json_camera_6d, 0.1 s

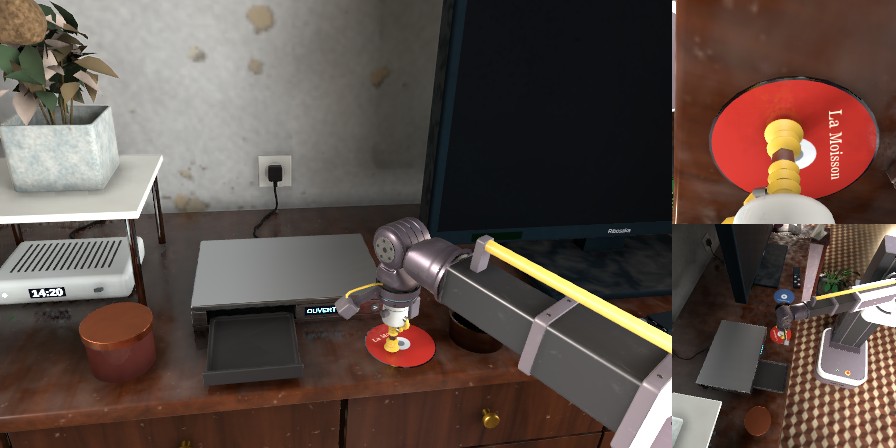R 92 202 847, -3 90 43, -65 -35 67, 0. Camera 550, 3 -90 -43
{"arm": {"position": [0.092, 0.202, 0.847], "rotation": [-0.757, 0.260, -0.600, -0.653, -0.346, 0.674], "gripper": 0.000}}

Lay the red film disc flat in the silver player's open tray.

{"arm": {"position": [0.091, 0.207, 0.849], "rotation": [-0.757, 0.261, -0.599, -0.652, -0.346, 0.674], "gripper": 0.000}}
